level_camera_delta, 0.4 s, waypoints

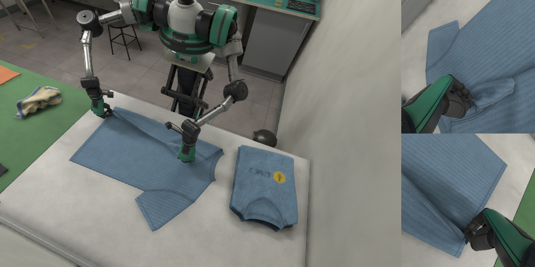R -446 822 713, 21 83 52, -32 56 -76, 0, tips 12 51 119, 18 54 125, 3 57 125, -12 51 122, -28 53 109. L -8 818 464, 18 87 46, 33 -50 80, 0, tips 13 -45 122, 18 -57 126, 3 -56 125, -12 -51 122, -28 -53 110. Base. Camera 856, 6 81 58, 100 -7 0

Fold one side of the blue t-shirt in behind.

R501494501498499501500t507519489i502482492m502490495r500500500l500502500 L501476502500500500501t507474486i501520491m501507497r500499500l500499500 B500500500
